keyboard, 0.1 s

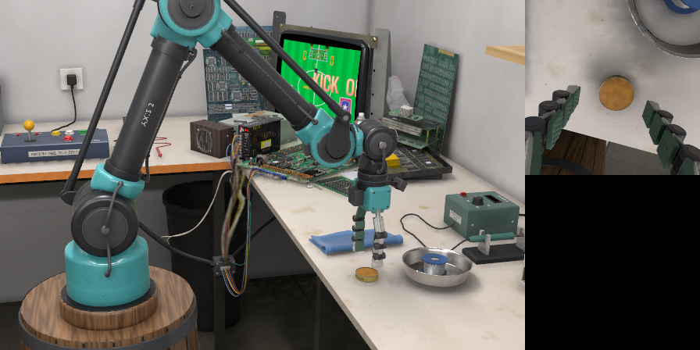R 237 657 1496, 0 100 0, 34 1 -94, 76. Camera 715, 0 31 95, 100 -1 0

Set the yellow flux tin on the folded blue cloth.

> f3 s2
